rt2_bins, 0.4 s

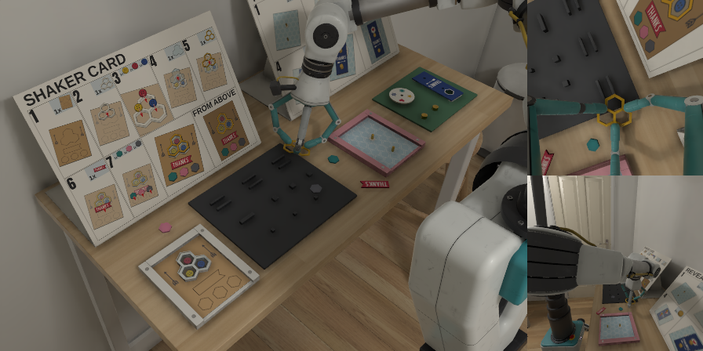R 536 -148 -1, 0 22 -97, 65 -74 -17, 32, tips 0 -21 167, 20 11 168, -19 11 167. Camera -87 468 808, 54 -46 -71, -65 -76 0

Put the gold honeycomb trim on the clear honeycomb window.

0 128 125 146 123 111 130 230 128 128 128 128 128 128 128 128 128
